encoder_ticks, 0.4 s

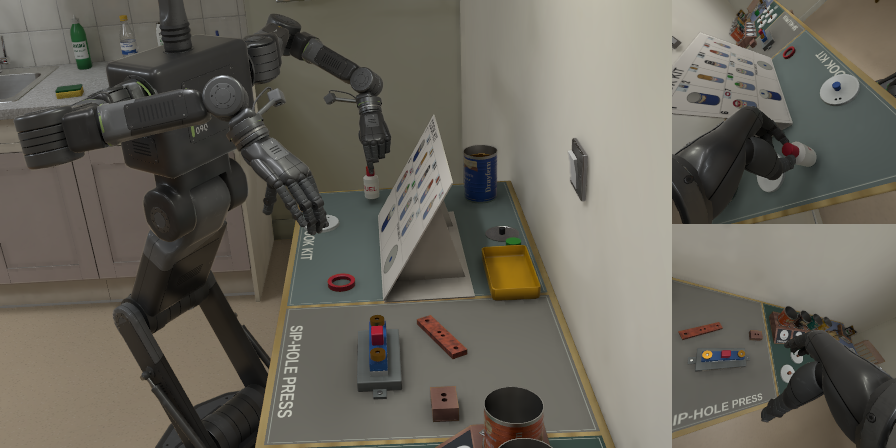R joints 112 56 -100 98 -102 69 -135, 536 -282 335, 0 1 -100, 100 0 0, 96, tips 15 -12 123, 21 106 124, 4 106 125, -13 107 122, -28 104 102. L joints 93 124 -117 125 108 -48 -63, 183 417 101, 0 0 -100, -66 75 0, 8, tips 15 -29 124, 15 -61 125, 6 -44 65, -9 -41 57, -21 -40 52. Torso joints 388. Base. Camera 1399 -1220 925, -57 70 -43, 79 60 -8
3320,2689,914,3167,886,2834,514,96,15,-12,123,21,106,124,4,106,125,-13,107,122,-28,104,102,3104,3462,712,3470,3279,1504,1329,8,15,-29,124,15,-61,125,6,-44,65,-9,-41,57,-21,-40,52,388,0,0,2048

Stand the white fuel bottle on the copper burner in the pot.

3322,2688,916,3165,889,2836,513,96,15,-12,123,21,106,124,4,106,125,-13,107,122,-28,104,102,3101,3427,870,3444,3313,1420,1453,0,16,-41,121,17,-49,122,6,-45,63,-10,-42,56,-21,-40,51,386,0,0,2048
